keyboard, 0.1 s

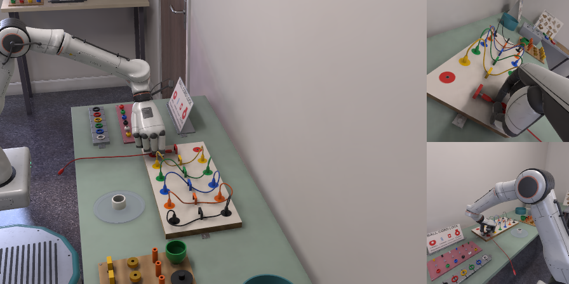R -154 978 1469, 10 100 2, 27 0 -96, 0, tips 24 56 155, 26 75 158, 9 64 90, -14 61 80, -31 59 73. Base. Camera 1002, 2 53 85, 100 -4 0

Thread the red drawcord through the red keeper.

> d5 w2
